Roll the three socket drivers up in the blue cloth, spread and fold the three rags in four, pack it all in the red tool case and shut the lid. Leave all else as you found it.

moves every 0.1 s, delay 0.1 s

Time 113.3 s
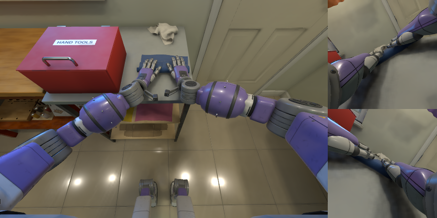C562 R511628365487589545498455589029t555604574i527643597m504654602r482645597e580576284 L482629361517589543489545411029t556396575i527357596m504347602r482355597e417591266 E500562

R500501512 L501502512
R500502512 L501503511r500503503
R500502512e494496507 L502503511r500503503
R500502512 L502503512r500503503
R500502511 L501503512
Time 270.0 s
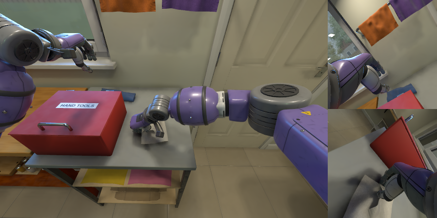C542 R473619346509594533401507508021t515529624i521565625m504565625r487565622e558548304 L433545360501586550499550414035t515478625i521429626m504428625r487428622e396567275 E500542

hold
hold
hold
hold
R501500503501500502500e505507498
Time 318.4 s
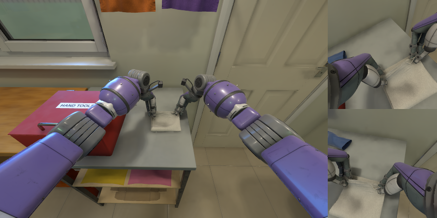C542 R514617374455582464500540592000t514539626i521552626m504551626r488547622e560566297 L485617371517590461499460408000t516462625i520448626m504453626r487453622e445566299 E500542

L499501502
L499500501500500500500
R501500500500500500500
L499500500
Rt503523491i499487495m500493496 Lt502478492i500514495
Rt502514495i499494498m500499498r499505500 Lt501487494i501507497m501499498r500494501
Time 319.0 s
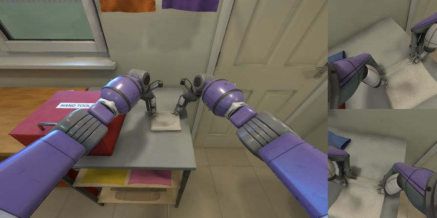C542 R514617375456582464501541591000t514539626i521552626m504551626r488547622e558565298 L485617372517590460499459409000t516462625i520448626m504453626r487453622e446564300 E500542

Rt501497498i499508500m500511500r499512500 Lt500503498i501491501m500489500r500487501
Rt500485499i499515499m500520501r500521500 Lt499513499i500482500m500479500r499479500
Rt501482500i499517500m500517500r500516500 Lt499515500i500480500r501485499
Rt500485500i500514499m500510499r501508499 Li500485498m500487500r501493499
Rt500494500i500507500r500505500 Lt500505500i500494499r501495500
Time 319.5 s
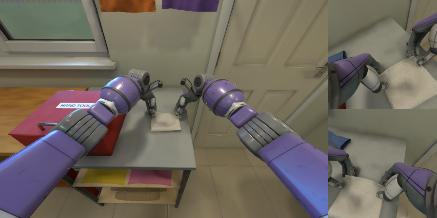C542 R515617375456582464501540591027t515526625i521567626m504569626r487567622e558565298 L484617372517590460499459409026t515474624i521433626m504433625r487433622e446564300 E500542

Rt500499500i500502500r500504500 Lt500501500r500496500
hold
Rt500501500i500499500
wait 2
R500499504i500501500 L500499503m500499500
R501498507501500500500t500499500m500501500r500501500 L500498507501500500500t500501500i500499500r500499500
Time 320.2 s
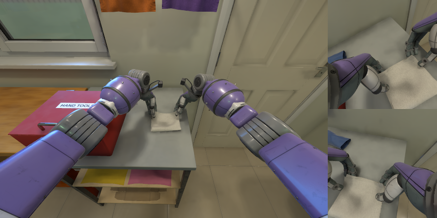C542 R515617375456582464501540591032t515523625i521570626m504571625r487571622e559565298 L484617372517590460499459409032t515477624i521430626m504430625r488429622e446564300 E500542

R500495509502499500500 L500495509503500500500
R500494508503499499500i500501500r500501500 L500494508503500500500m500499500r500499500
R500492507504500499500t500499500 L499493506504500500500t500501500i500499500
R501492504505500498500 L499492504505500500500
R501488500507499497500 L498488502507500500500
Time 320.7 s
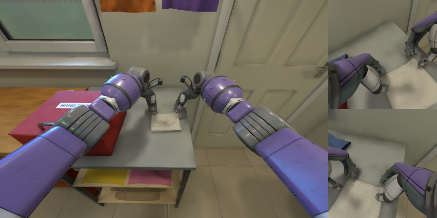C542 R515615379457584467500537593034t515522625i521572626m504572625r487572622e556562300 L484615376517592464499463407034t515478624i521429626m504428625r488428622e448562301 E500542

R499484496508498495500 L498484499508500500500
R499480493510498493500 L497479497509500500500
R498476491511498492500e525501493 L497476496510500500500e474507493
R499479490510498493500e522499494 L496477496510500500500
R499482492508499494500 L497482496508500499500
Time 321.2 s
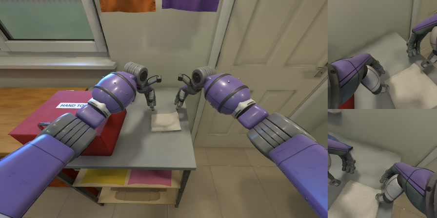C542 R515606377466592480501521598035t515522625i521572626m504572625r487572622e566565296 L483606376517596478499478402035t515478624i521428626m504428625r488428622e437566298 E500542

R499490495504499496500 L498490498505500499500
hold
R500499500500500500500
hold
R500500500
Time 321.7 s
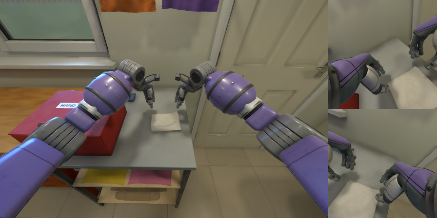C542 R515601375472595487501514599035t515522625i521572626m504572625r487572622e570564295 L482601375517598486499486401035t515478624i521428626m504428625r488428622e432568296 E500542

R499501499 L500498500
R495502492500500498500 L497494499502500501500
R490504484500499496500t500501500i500499500m500499500 L494488497505500501500
R486506478500499495500 L490482494507500502500
R485508476500499494500r500499500 L488478493507500502500
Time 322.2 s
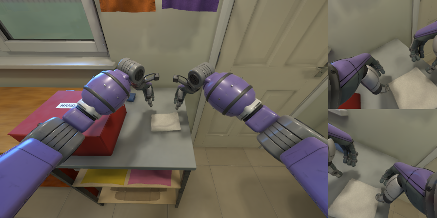C542 R513602372475596487501514599035t515522625i521572626m504572625r487572622e570565295 L481599375517598489499489401035t515478624i521428626m504428625r488428622e430568296 E500542

R484509475500499494500 L487474492508500502500
R484510475500499494500 L486471492508500502500
R485510476500499494500 L485468491508500503500
R486510478499499493500 L485466490508500503500
R490510483499499494500 L485467489508500503500
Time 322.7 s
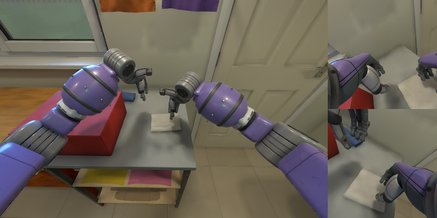C542 R505607359485598487501513599033t515523625i521571626m504571625r487571622e570569293 L474585371512599504500504400035t515478624i521428626m504428625r488428622e421567293 E500542

R492510487500499495500 L485466489507500503500
R495511490500499496500e497501500 L485463488506500503500
R496511493500499496500 L485460486506500503500
R498512495500500496500 L484456484506499504500e484480499
R498513495499500496500 L484455482505499504500
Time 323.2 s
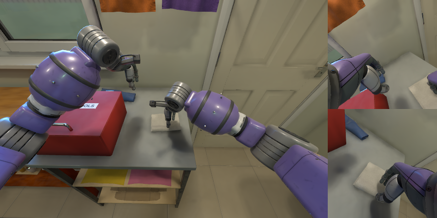C542 R502613353495599487500513599033t515523625i521571626m504571625r487571622e567571293 L466566366507598518499518402035t515478624i521428626m504428625r488428622e413562291 E500542

R499511497500500497500 L485455482505499504500
R499510498500499498500 L486456483505499504500
R499509499 L488458484505499504500
R500507500 L489460485504499505500
R500505500 L491463485504499505500
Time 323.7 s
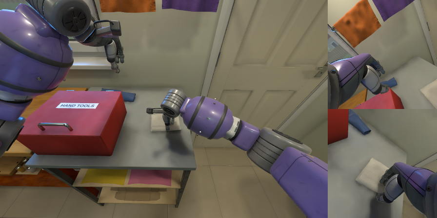C542 R501618351499599486500514599033t515523625i521571626m504571625r487571622e565573292 L458543357500596527500527404035t515478624i521428626m504428625r488428622e407551292 E500542

R500505500 L492464486504499505500e493473501
R500504500 L494471488504499504500e490471497
L495478491503499503500e491475496
R500500500 L498488495e495485497
R500502500 L499497499
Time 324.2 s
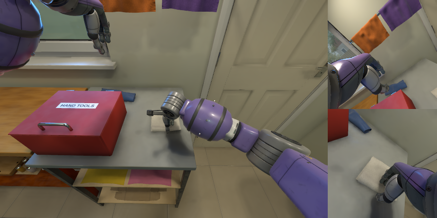C542 R501620351499599486500514599033t515523625i521571626m504571625r487571622e565574292 L454526351492594534499534406035t515478624i521428626m504428625r488428622e404538291 E500542

hold
Ri500499500
hold
R504500504
R509500509
R514500513
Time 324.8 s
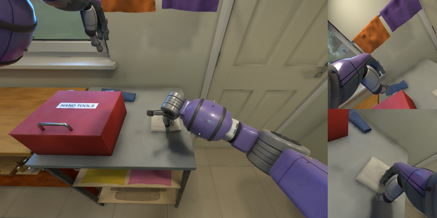C542 R502621352499599486500514599032t515523625i521570626m504571625r487571622e565574292 L453525350491594534499534406035t515478624i521428626m504428625r488428622e403537291 E500542

R515500514i501501499
R513500513
R510500510
R506500506i500501501
hold
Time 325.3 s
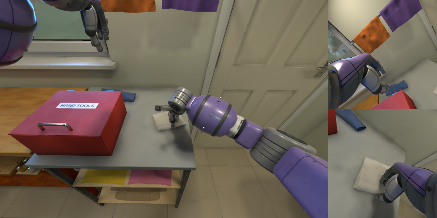C542 R508621358499599486500514599033t515523625i522570625m504571625r487571622e567572292 L453525350491594534499534406035t515478624i521428626m504428625r488428622e403537291 E500542

hold
Ri499500500
hold
R500501500500501502500
R501502500500501503500
R501502501500503502500
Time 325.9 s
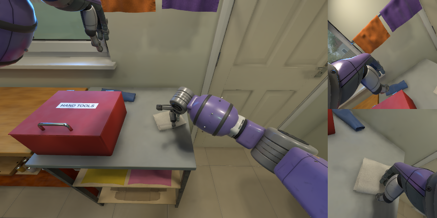C542 R509621359498599486501514599033t515523625i521570625m504571625r487571622e568572292 L453525350491594534499534406035t515478624i521428626m504428625r488428622e403537291 E500542

R500501502500506501500
R499501503500510500500
R500501504500513500500
R500501504500516500500
R500501504500517500500e488499505
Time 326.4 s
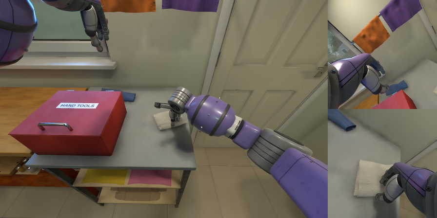C542 R509621360494599487516514598032t515523625i521569625m504570625r487571622e566573292 L453525350491594534499534406035t515478624i521428626m504428625r488428622e403537291 E500542

R499501504500515500500i501501500
R500501504500512500500i501502500
R500501503500507500500
Rm500502501
Ri500502501
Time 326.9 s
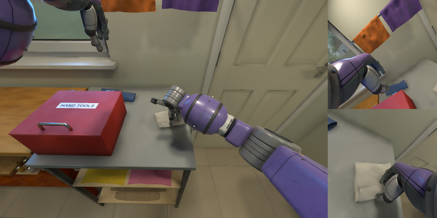C542 R509621362491599489536513592032t515523625i521570625m504569625r487571622e561573294 L453525350491594534499534406035t515478624i521428626m504428625r488428622e403537291 E500542

Ri500503501
R500500500
R500497500499499499500m500502501
R499493501499497498500
R498491502499495498500i500501500
R498492502499493498500i500499500m500499500
R498495505499492498500i500498500
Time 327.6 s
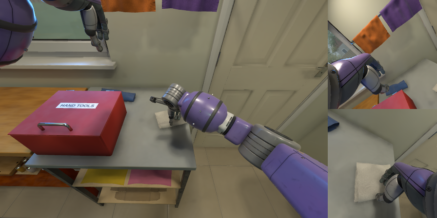C542 R508618362494599488533514593034t515523625i521572626m504572626r487571622e560572294 L453525350491594534499534406035t515478624i521428626m504428625r488428622e403537291 E500542

R498499508499490498500
R496500512500488498500
R496500514500487497500
R496500513500488497500
R497501510500490498500
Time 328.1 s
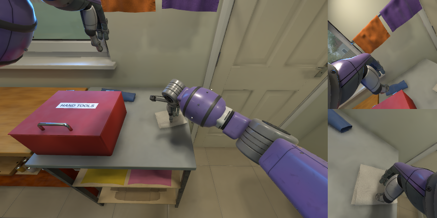C542 R507617367501599486515514598033t515523625i521570626m504570626r487571622e558568297 L453525350491594534499534406035t515478624i521428626m504428625r488428622e403537291 E500542

R499503506500492499500
R500506503500494499500
R500508501500496499500
R500507501500497499500
R500504500
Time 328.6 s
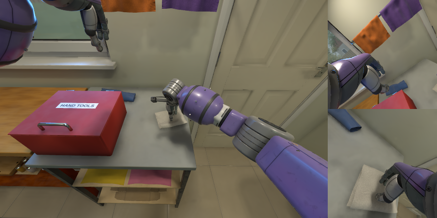C542 R507619370506599486502514599032t515523625i521570626m504570626r487571622e556568297 L453525350491594534499534406035t515478624i521428626m504428625r488428622e403537291 E500542

R500502500
hold
Ri499500499m500500499
hold
B508500500
B518500500
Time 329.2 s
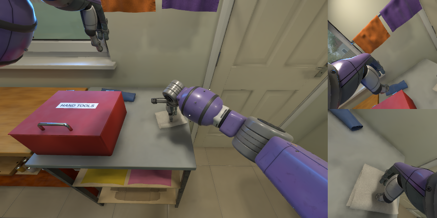C542 R507621370506599486501514599032t515523625i521570625m504570625r487571622e556568297 L453525350491594534499534406035t515478624i521428626m504428625r488428622e403537291 E500542

B522500500
B515500500
Ri501501501
B500500500
Ri501504502 B500500500
